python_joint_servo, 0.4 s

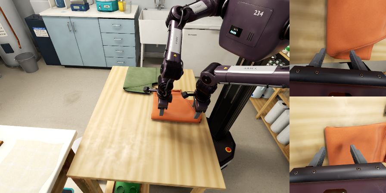R joints 86 -2 -120 56 -72 13 3, 525 -48 877, -9 -15 -99, -54 -82 17, 65. L joints 85 29 -114 106 -59 -4 131, 374 59 878, -9 -14 -99, -54 -82 17, 65. Torso joints 811. Base. Camera 895 420 1505, -36 -64 -68, -87 49 1
right.servo_j([1.504, -0.031, -2.098, 0.979, -1.262, 0.227, 0.057])
right.gripper.move(0.065)
left.servo_j([1.481, 0.498, -1.994, 1.846, -1.021, -0.075, 2.291])
left.gripper.move(0.065)
torso.move(0.811)
base.move(0.000, 0.000, 0.000)

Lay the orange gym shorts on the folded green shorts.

right.servo_j([1.479, -0.051, -2.112, 0.938, -1.248, 0.229, 0.045])
left.servo_j([1.458, 0.489, -2.004, 1.816, -1.003, -0.085, 2.270])
